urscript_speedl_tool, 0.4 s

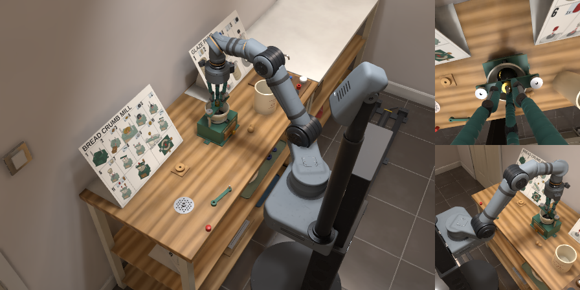R 0 1250 1389, 0 100 1, 2 -1 100, 25. Base. Camera 1423, 0 74 67, 100 0 0

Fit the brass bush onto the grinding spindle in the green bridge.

speedl(in_tool([0.000, -0.002, 0.002, -0.01, 0.01, 0.00]), a=5)
rq_move(179)
set_base([0.000, 0.000, 0.000])
